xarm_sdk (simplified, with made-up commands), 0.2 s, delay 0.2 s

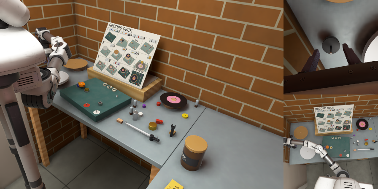R 506 626 72, 1 0 -100, 10 -99 0, 62. Base. Camera 30 -835 719, 61 60 -52, 73 -68 8
arm.set_servo_cartesian([505.6, 625.5, 71.8, -180.0, -0.3, 5.8])
arm.set_gripper_position(483)
base.move(0.0, 0.0, 0.0)

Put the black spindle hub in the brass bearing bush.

arm.set_servo_cartesian([505.1, 625.7, 44.4, -179.9, -0.3, 5.9])
